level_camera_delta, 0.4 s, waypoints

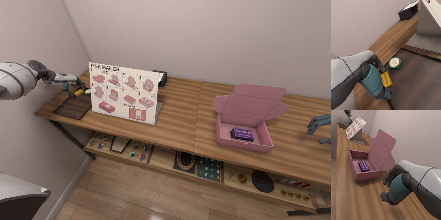R 654 488 282, -17 98 11, -49 -18 85, 28, tips 21 34 153, 30 82 155, 6 82 155. L -625 606 708, 1 100 1, -57 1 -82, 44, tips 21 -14 153, 21 -101 155, 9 -55 93. Base. Head 14 49. Camera 638, 0 75 66, 100 0 0

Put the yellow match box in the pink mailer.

R500501501500499500501t500499500i500500500m500500501 L500506500500500500498t499498500i500500500m499500500 B500500500
